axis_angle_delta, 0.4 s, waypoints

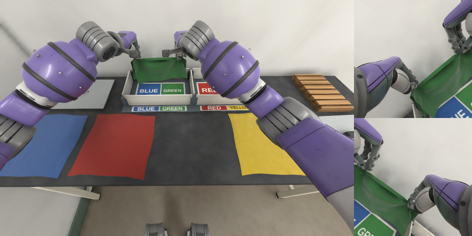R 700 -7 164, 41 7 -91, 90 15 41, 0, tips 17 38 124, 21 52 126, 3 45 124, -13 47 121. L 697 164 165, 41 -5 -91, -90 12 -42, 0, tips 15 -43 123, 22 -52 126, 7 -50 124, -12 -47 122. Base. Head 0 54. Camera 170 0 468, 58 0 -81, 0 -100 0

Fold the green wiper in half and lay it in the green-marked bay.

right position: 2.4 0.1 -0.7; rotation: 0.01 -1.00 0.01 1.3; thumb: 0.3 3.5 -1.8; index: -0.3 -2.6 -1.3; middle: 0.3 -0.8 -0.5
left position: 2.4 0.0 -0.8; rotation: -0.06 -1.00 -0.03 1.0; thumb: 0.5 -3.1 -1.8; index: -0.3 2.4 -1.2; middle: -0.2 1.0 -0.5
base: 0.0 0.0 0.0
